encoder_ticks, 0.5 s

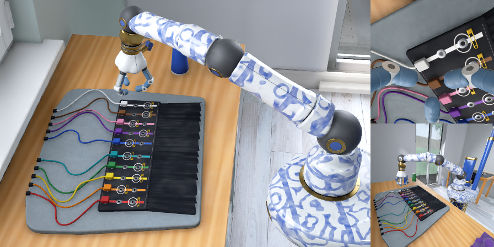R joints 24 59 -37 47 35 77 -162, 574 -386 90, 10 -1 -100, -35 93 -5, 32, tips 0 -26 133, 20 11 132, -20 11 132. Torso joints 520. Camera 545 1085 1245, -7 -75 -66, -99 11 -2
2323,2717,1630,2580,2447,2930,207,32,0,-26,133,20,11,132,-20,11,132,520

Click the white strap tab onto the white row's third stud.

2332,2736,1637,2553,2450,2925,213,31,0,-23,133,20,12,133,-21,11,133,520
